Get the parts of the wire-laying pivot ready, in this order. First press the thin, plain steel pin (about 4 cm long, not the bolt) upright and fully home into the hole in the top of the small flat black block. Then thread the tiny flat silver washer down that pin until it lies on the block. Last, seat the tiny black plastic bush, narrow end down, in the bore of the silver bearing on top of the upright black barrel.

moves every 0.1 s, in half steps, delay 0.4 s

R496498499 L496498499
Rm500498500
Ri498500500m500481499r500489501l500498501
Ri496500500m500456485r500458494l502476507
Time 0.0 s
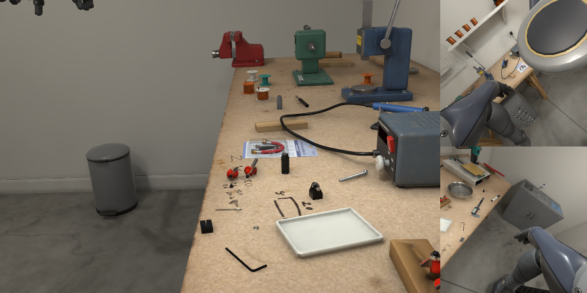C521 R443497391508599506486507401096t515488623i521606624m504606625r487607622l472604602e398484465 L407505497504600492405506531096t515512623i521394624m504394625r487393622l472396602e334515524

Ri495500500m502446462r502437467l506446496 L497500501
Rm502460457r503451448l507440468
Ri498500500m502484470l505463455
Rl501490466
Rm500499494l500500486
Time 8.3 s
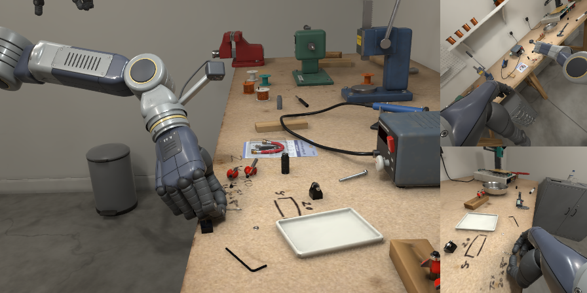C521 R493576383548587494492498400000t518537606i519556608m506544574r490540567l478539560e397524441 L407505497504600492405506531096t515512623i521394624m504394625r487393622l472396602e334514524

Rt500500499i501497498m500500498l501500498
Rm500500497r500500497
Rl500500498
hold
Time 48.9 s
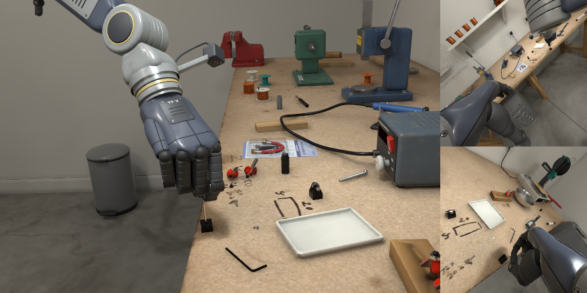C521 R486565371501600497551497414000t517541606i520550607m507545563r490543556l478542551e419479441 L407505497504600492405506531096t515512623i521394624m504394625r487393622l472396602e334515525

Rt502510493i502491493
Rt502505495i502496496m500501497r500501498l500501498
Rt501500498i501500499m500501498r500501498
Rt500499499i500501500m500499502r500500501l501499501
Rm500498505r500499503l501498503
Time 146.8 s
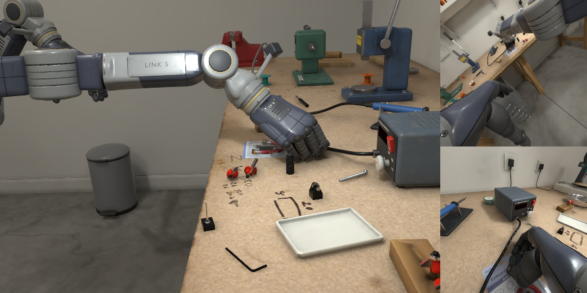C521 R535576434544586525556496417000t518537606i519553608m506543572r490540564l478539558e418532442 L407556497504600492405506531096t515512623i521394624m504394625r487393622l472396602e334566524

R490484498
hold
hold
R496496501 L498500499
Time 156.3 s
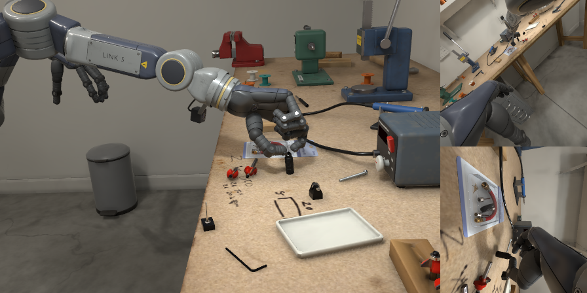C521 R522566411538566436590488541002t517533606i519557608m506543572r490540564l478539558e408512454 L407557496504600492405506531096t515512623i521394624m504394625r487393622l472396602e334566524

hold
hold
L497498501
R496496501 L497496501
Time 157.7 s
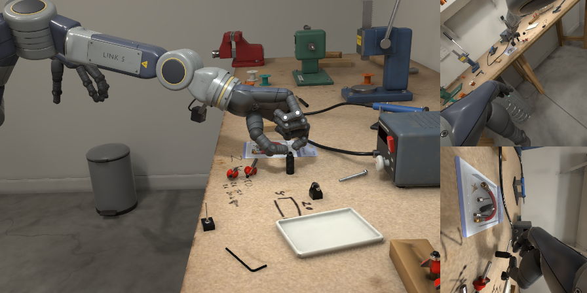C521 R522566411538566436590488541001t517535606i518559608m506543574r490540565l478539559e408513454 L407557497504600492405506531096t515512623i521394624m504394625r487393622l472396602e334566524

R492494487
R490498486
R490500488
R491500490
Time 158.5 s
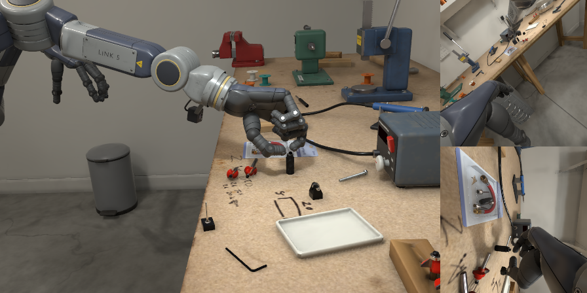C521 R521565408538566436590488542001t517535606i518559608m506543574r490540566l479539560e408508452 L407556497504600492405506531096t515512623i521394624m504394625r487393622l472396602e334566524

hold
hold
hold
hold
hold
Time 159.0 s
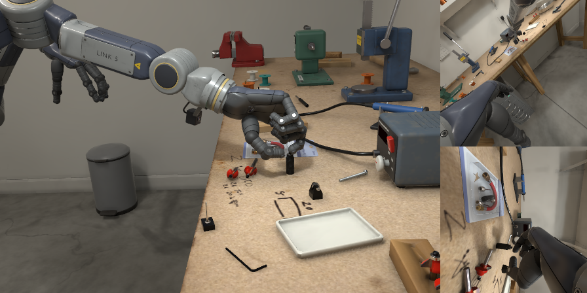C521 R520566407538566436590488541001t517535606i518559608m506543574r490540566l479539560e408507451 L407557497504600492405506531096t515512623i521394624m504394625r487393622l472396602e334566524

hold
hold
hold
hold
R496500501
hold
R495500502
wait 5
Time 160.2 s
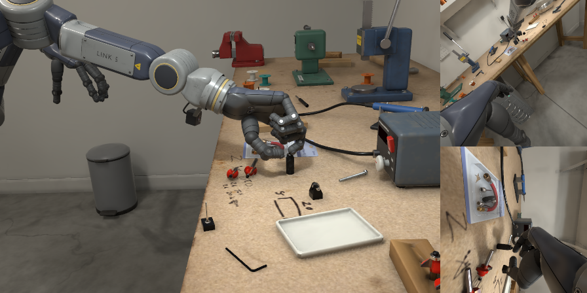C521 R520566407538566436590488542001t517535606i518559608m506543574r490540566l479539560e408507452 L407557497504600492405506531096t515512623i521394624m504394625r487393622l472396602e334566524

R496496501
R495496502
hold
hold
hold
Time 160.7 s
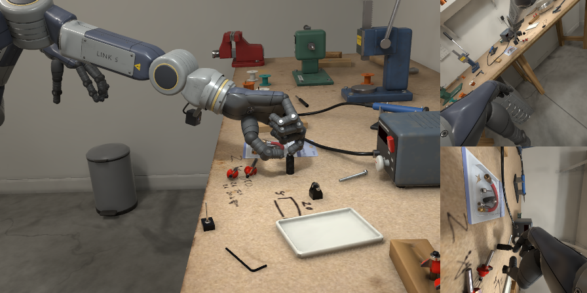C521 R520566407538566436590488541001t517535606i518559608m506543574r490540566l479539560e408507452 L407557497504600492405506531096t515512623i521394624m504394625r487393622l472396602e334566524

hold
hold
hold
hold
hold
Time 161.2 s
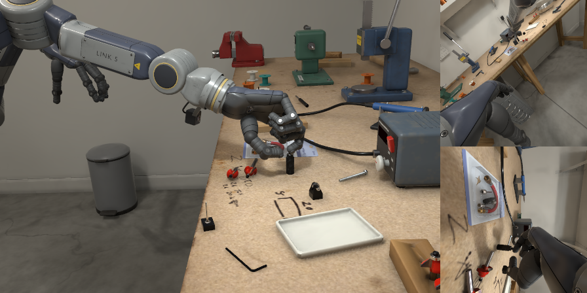C521 R520566408538566436590488542001t517535606i518559608m506543574r490540566l479539560e408507452 L407557497504600492405506531096t515512623i521394624m504394625r487393622l472396602e334566524

R496498501
R495498502
R494498504
hold
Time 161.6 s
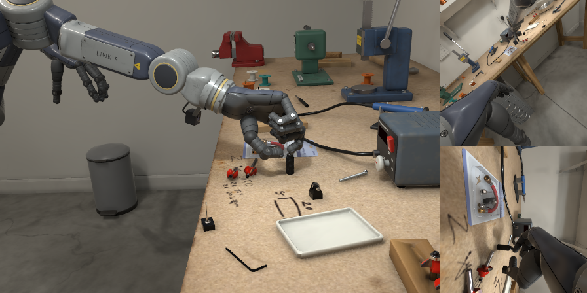C521 R520566408538566436590488541001t517535606i518559608m506543574r490540566l479539560e408507452 L407557497504600492405506531096t515512623i521394624m504394625r487393622l472396602e334566524

hold
R496498501
hold
hold
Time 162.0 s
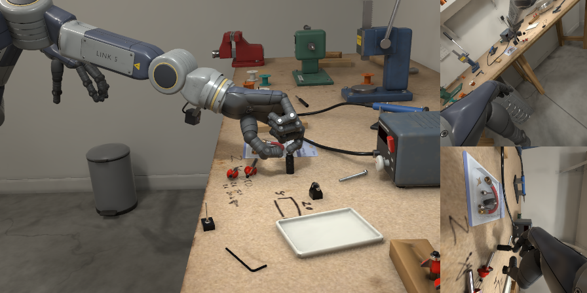C521 R520566408538566436590488542001t517535606i518559608m506543574r490540566l479539560e408508453 L407557497504600492405506531096t515512623i521394624m504394625r487393622l472396602e334566524

hold
hold
hold
hold
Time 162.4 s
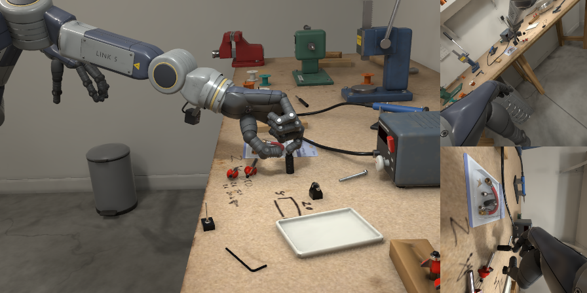C521 R519566409538566436590488541001t517535606i518559608m506543574r490540566l479539560e407508453 L407557497504600492405506531096t515512623i521394624m504394625r487393622l472396602e334566524

R496496499e502494494
Re502494494
hold
hold
hold
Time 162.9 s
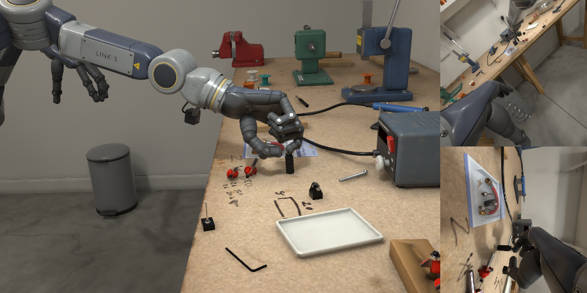C521 R519566409538566436590488541001t517535606i518559608m506543574r490540566l479539560e407508453 L407557497504600492405506531096t515512623i521394624m504394625r487393622l472396602e334566524

hold
R496496499 L496496499
hold
hold
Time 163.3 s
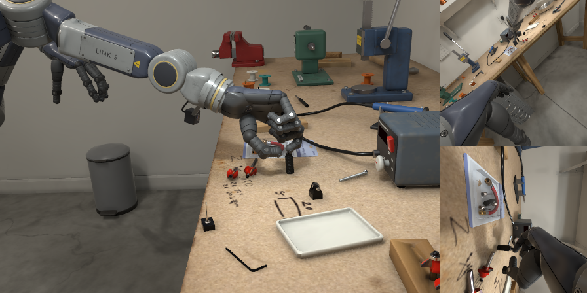C521 R519566408538566436590488542001t517535606i518559608m506543574r490540566l479539560e408506452 L407557497504600492405506531096t515512623i521394624m504394625r487393622l472396602e334566524

hold
L497500501
hold
hold
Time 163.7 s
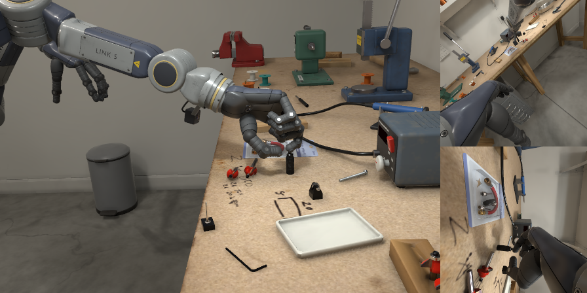C521 R519566408538566436590488542001t517535606i518559608m506543574r490540566l479539560e408506452 L407556496504600492405506531096t515512623i521394624m504394625r487393622l472396602e334566524

hold
R497500501 L497500501
hold
R496498499
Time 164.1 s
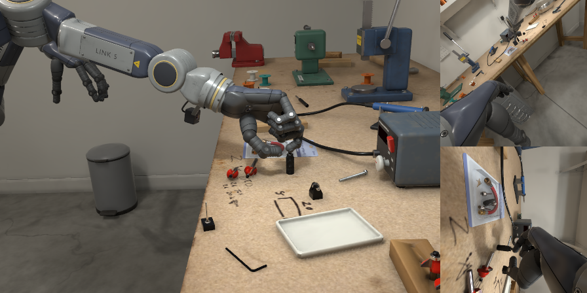C521 R519566408538566436590488541001t517535606i518559608m506543574r490540566l479539560e408506452 L407556496504600492405506531096t515512623i521394624m504394625r487393622l472396602e334566524

R496496499
hold
hold
L496500499
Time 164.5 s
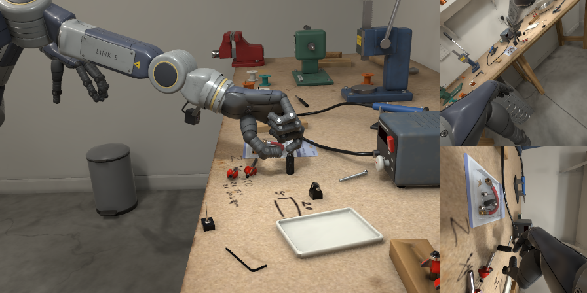C521 R519566409538566436590488541001t517535606i518559608m506543574r490540566l479539560e408507452 L407556497504600492405506531096t515512623i521394624m504394625r487393622l472396602e334566524

R496500499 L496502499
R496502499
L497500501
L497500501
hold
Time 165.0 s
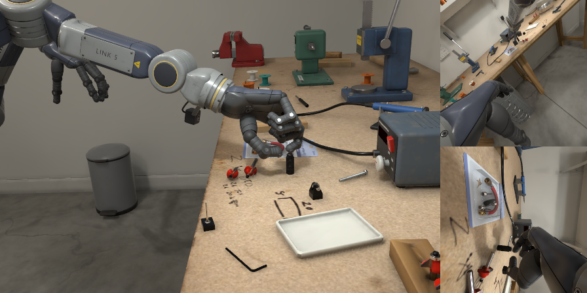C521 R519566408538566436590488541001t517535606i518559608m506543574r490540566l479539560e408506452 L407557497504600492405506531096t515512623i521394624m504394625r487393622l472396602e334566524

hold
hold
R496492501i500500501
R496486501
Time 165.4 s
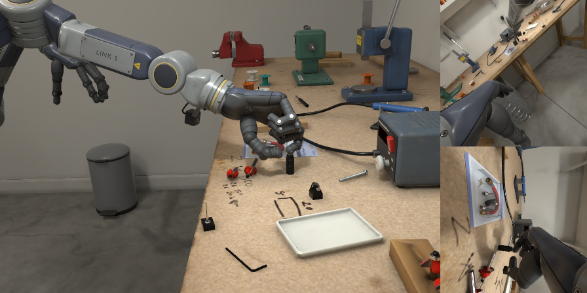C521 R519567408538566436590488541001t517535606i518559607m506543574r490540566l479539560e408507452 L407557497504600492405506531096t515512623i521394624m504394625r487393622l472396602e334566524

R496476499
R496468501t500496500i499504499
R491456507
R485444518
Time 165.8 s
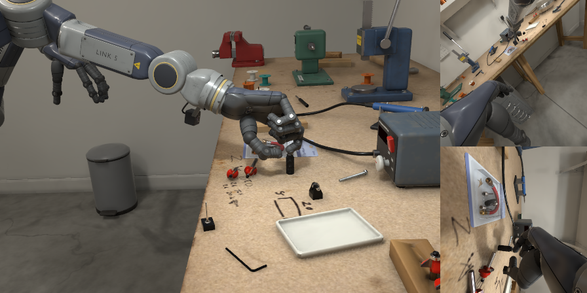C521 R519566408538566436590488541001t517535606i518559608m506543574r490540566l479539560e408506452 L407557497504600492405506531096t515512623i521394624m504394625r487393622l472396602e334566524

R478436532t500492501i499508500
R471434545t500495500i499504500
R467440552500500500500t500489500i499511500
R464450553t499491500
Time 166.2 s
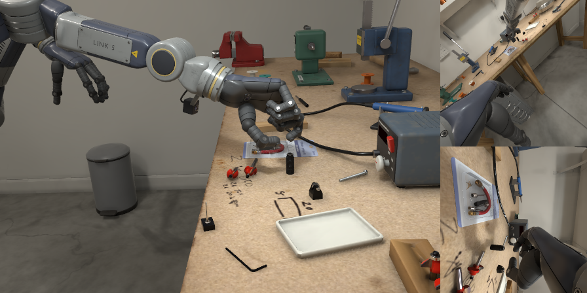C521 R519561409538566436590488541004t517533606i518561608m506543574r490540566l479539560e406504453 L407557497504600492405506531096t515512623i521394624m504394625r487393622l472396602e334566524

R471466540
R482480527
R491492514
hold
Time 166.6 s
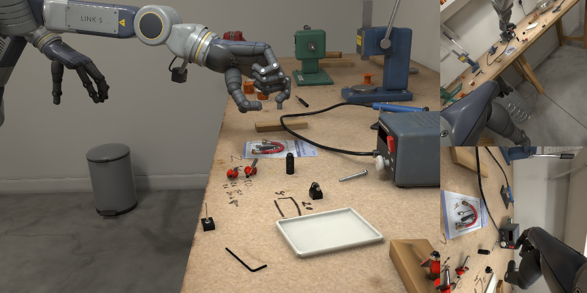C521 R514546418539566436590488542017t517525606i517569608m506543574r490540566l479539560e397501460 L407557497504600492405506531096t515512623i521394624m504394625r487393622l472396602e334566524

R496498499
hold
hold
R498498499
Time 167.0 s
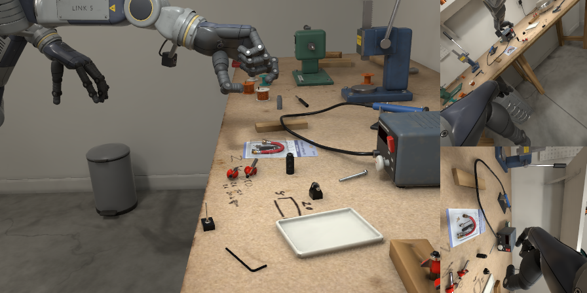C521 R509541425539566436590488542027t516518607i517576608m506543574r490540566l479539560e392502464 L407557497504600492405506531096t515512623i521394624m504394625r487393622l472396602e334566524

hold
hold
hold
hold
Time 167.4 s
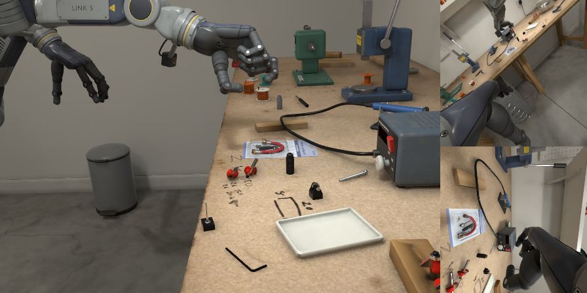C521 R509541425539566436590488542027t516518607i517576608m506543574r490540566l479539560e392502464 L407557497504600492405506531096t515512623i521394624m504394625r487393622l472396602e334566524

hold
hold
hold
hold
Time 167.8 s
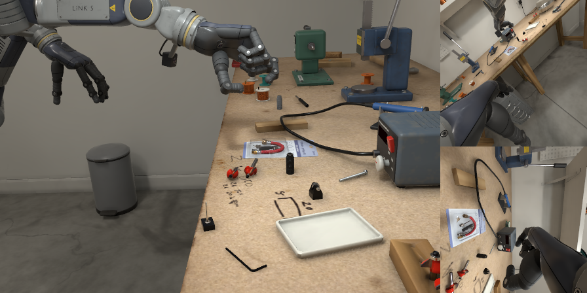C521 R509542425538566436590488542027t516518607i517576608m506543574r490540566l479539560e392502464 L407557497504600492405506531096t515512623i521394624m504394625r487393622l472396602e334566524

hold
hold
hold
hold
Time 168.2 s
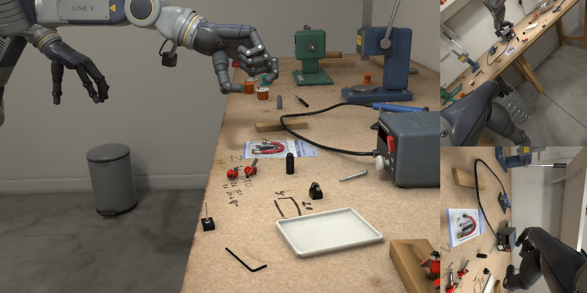C521 R509542425539566436590488542027t516518607i517576608m506543574r490540566l479539560e392502464 L407557497504600492405506531096t515512623i521394624m504394625r487393622l472396602e334566524

done
